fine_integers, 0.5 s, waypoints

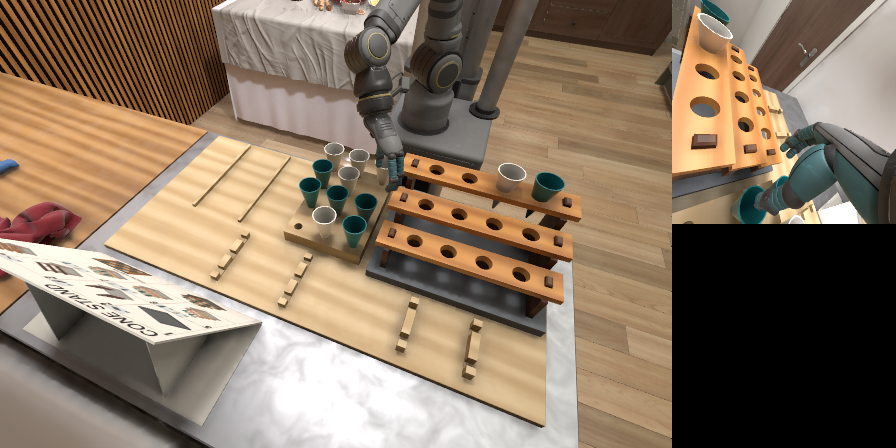R 460 -3 197, 0 1 -100, 76 65 0, 58, tips 13 4 105, 17 74 105, 3 74 106. Base. Camera 955 96 636, -59 -24 -77, -39 92 1
46023,-292,19713,-13194,-28484,-90,5776,1303,376,10470,1740,7400,10532,308,7424,10552,0,0,0

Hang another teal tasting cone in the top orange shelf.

46841,-3652,14294,-13195,-28526,31,5775,1311,387,10472,1831,7376,10528,313,7445,10554,5,2,-1
